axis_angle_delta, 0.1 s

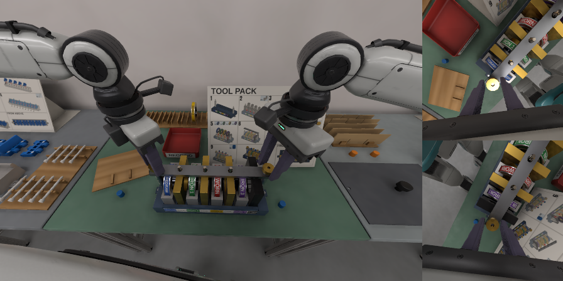R 382 -103 156, 0 0 -100, 87 49 0, 40. L 338 203 157, 0 0 -100, -54 -84 0, 40. Base. Head 10 46. Camera 150 14 478, 69 12 -72, 17 -99 0

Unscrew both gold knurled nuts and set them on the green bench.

right rotation: 0.00 0.00 -1.00 27.0
left position: 0.0 0.0 0.0; rotation: 0.00 0.00 -1.00 27.0
base: 0.0 0.0 0.0
head: -0.1 0.0
